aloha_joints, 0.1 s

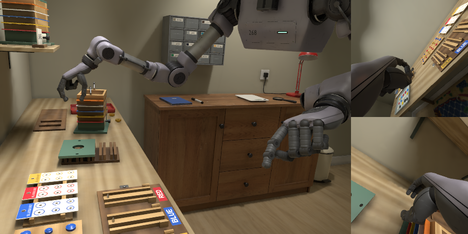R joints 29 19 81 6 -76 20, 620 -448 175, 1 1 -100, 92 -40 1, 41, tips 15 19 124, 23 75 125, 5 75 125, -11 40 66, -27 38 60. L joints -15 27 124 2 -48 2, 472 388 185, 43 30 -85, -90 25 -36, 0, tips 32 -78 94, 26 -110 121, 5 -40 64, -11 -38 59, -27 -36 54. Torso joints 579. Base. Camera 927 622 396, -58 -77 -26, -81 59 5
[-0.259, 0.475, 2.163, 0.035, -0.835, 0.043, 0.00, 0.032, -0.078, 0.094, 0.026, -0.110, 0.121, 0.005, -0.040, 0.064, -0.011, -0.038, 0.059, -0.027, -0.036, 0.054, 0.514, 0.335, 1.417, 0.104, -1.318, 0.346, 0.43, 0.015, 0.019, 0.124, 0.023, 0.075, 0.125, 0.005, 0.075, 0.125, -0.011, 0.040, 0.066, -0.027, 0.038, 0.060, 0.579, 0.000, 0.000, 0.000]

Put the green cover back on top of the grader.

[-0.260, 0.478, 2.163, 0.038, -0.833, 0.045, 0.00, 0.032, -0.078, 0.094, 0.027, -0.110, 0.121, 0.005, -0.040, 0.065, -0.011, -0.038, 0.059, -0.027, -0.036, 0.054, 0.553, 0.212, 1.310, -0.022, -1.251, 0.346, 0.43, 0.015, 0.018, 0.124, 0.023, 0.075, 0.125, 0.005, 0.075, 0.125, -0.011, 0.040, 0.066, -0.027, 0.038, 0.060, 0.579, 0.000, 0.000, 0.000]
